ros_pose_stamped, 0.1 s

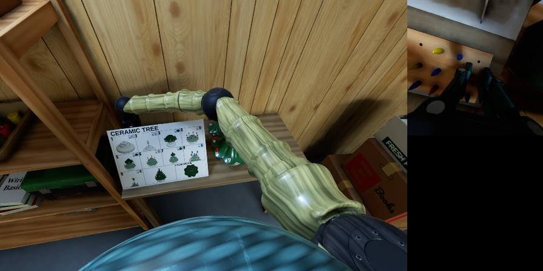R 879 112 51, 0 0 -100, 16 99 0, 24. Base. Head -19 49. Camera 125 -25 847, 62 -21 -76, -32 -95 0
pose: {position: {x: 0.8790, y: 0.1121, z: 0.0512}, orientation: {x: -0.081, y: -0.997, z: -0.002, w: 0.000}}
gripper: {position: 0.0240}
base: {forward: 0.0000, left: 0.0000, turn_left: 0.000}
head: {pan: -0.328, tilt: 0.861}

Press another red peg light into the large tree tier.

pose: {position: {x: 0.8790, y: 0.1116, z: 0.0460}, orientation: {x: -0.081, y: -0.997, z: -0.002, w: -0.001}}
head: {pan: -0.325, tilt: 0.860}
